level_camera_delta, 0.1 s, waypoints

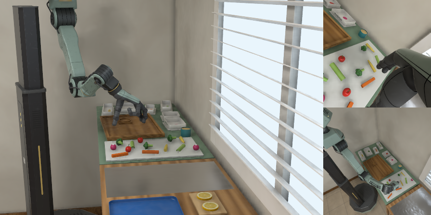R -152 565 1957, 0 100 0, 90 0 43, 115, tips 19 -13 147, 30 125 149, 8 126 150, -13 48 80. Base. Camera 743, 0 25 97, 100 0 0

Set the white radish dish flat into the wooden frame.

R523510551500499500500t500500500i500500500m500500500r500500500
